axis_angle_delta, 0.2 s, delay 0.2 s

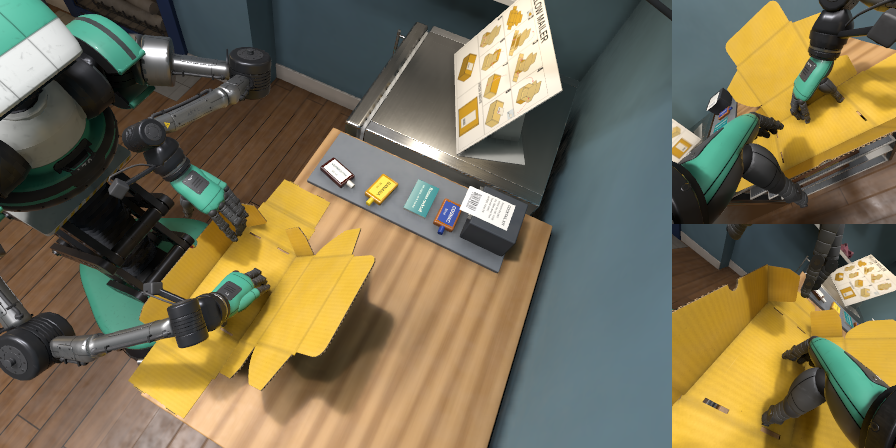R 548 -64 866, 1 2 -100, 2 100 2, 89, tips 15 -7 124, 20 94 127, 3 100 124, -12 101 121, -28 100 105. L 435 28 960, 4 -5 -100, -100 -3 -4, 96, tips 15 12 123, 21 -106 124, 4 -106 125, -13 -107 122, -28 -105 102. Base. Camera 815 -237 1724, -17 45 -87, 88 46 6

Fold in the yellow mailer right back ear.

right position: 0.0 -0.2 -1.6; rotation: -0.11 0.97 0.21 0.9; gripper: 7.4; thumb: 0.0 0.8 0.2; index: 0.0 0.1 -0.1; middle: 0.1 -0.2 0.1; ring: 0.0 0.1 0.0; little: 0.0 0.2 0.0
left position: -1.4 -2.1 -1.6; rotation: 0.44 -0.88 -0.19 8.0; thumb: 0.0 0.0 0.0; index: 0.0 0.0 0.0; middle: 0.0 -0.1 0.0; ring: 0.0 0.0 0.0; little: 0.0 0.0 0.0
base: 0.0 0.0 0.0
